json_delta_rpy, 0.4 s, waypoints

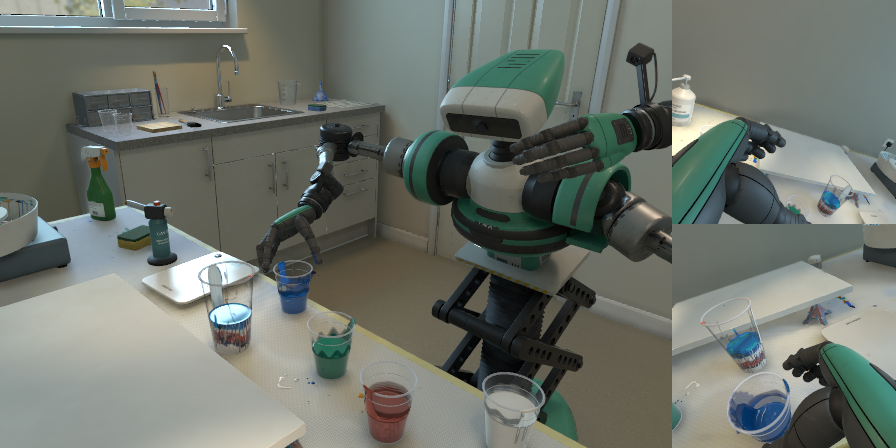R 599 -176 94, 38 67 -64, 87 -50 0, 92, tips 15 -7 124, 21 101 125, 4 100 125, -13 101 121, -27 99 105. L 487 247 377, 37 -82 -42, -93 -32 -20, 88, tips 15 3 125, 21 -99 126, 4 -100 125, -12 -100 122, -28 -99 105. Camera 1169 607 535, -62 -70 -35, -75 66 0

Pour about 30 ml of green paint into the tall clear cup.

{"right": {"position": {"x": -35.1, "y": -36.1, "z": 48.5}, "rotation": {"roll": 0.0, "pitch": 0.0, "yaw": 0.1}, "thumb": {"thumb_x": -0.5, "thumb_y": -0.8, "thumb_z": 0.2}, "index": {"index_x": -0.1, "index_y": 0.5, "index_z": 0.0}, "middle": {"middle_x": 0.1, "middle_y": 0.3, "middle_z": 0.8}, "ring": {"ring_x": 0.1, "ring_y": 0.1, "ring_z": 0.2}, "little": {"little_x": -0.3, "little_y": 2.2, "little_z": -0.5}}, "left": {"position": {"x": 47.0, "y": -39.3, "z": -79.2}, "rotation": {"roll": 0.0, "pitch": 3.9, "yaw": 5.9}, "grip": 0.91, "thumb": {"thumb_x": 0.1, "thumb_y": 1.9, "thumb_z": -1.1}, "index": {"index_x": 0.0, "index_y": -0.1, "index_z": -0.7}, "middle": {"middle_x": 0.0, "middle_y": 2.5, "middle_z": 0.0}, "ring": {"ring_x": -0.1, "ring_y": 0.4, "ring_z": 0.0}, "little": {"little_x": 0.0, "little_y": -0.7, "little_z": 0.8}}}
